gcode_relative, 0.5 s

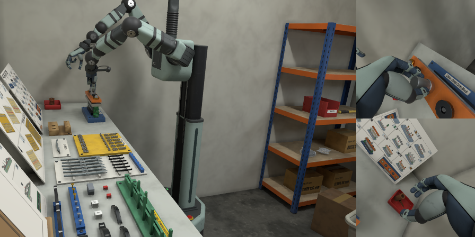R 551 -200 253, 1 0 -100, 100 2 1, 38, tips 13 14 104, 20 65 106, 5 65 105, -8 34 56. L 470 -59 154, 0 0 -100, 10 99 0, 18, tips 13 -20 104, 21 -50 106, 4 -51 105, -8 -35 48. Base. Camera 734 1629 470, -41 -87 -26, -91 40 8

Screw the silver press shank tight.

T1 G91 G1 X-0.1 Y-0.6 Z-0.1 A0.0 B0.0 C0.0 S38.1
T2 G91 G1 X-2.7 Y2.3 Z-0.4 A0.0 B-0.1 C-58.0 S3.0
T2 M100 (thumb) -0.9 -0.1 0.5
T2 M100 (ring) 0.0 -0.9 -0.9
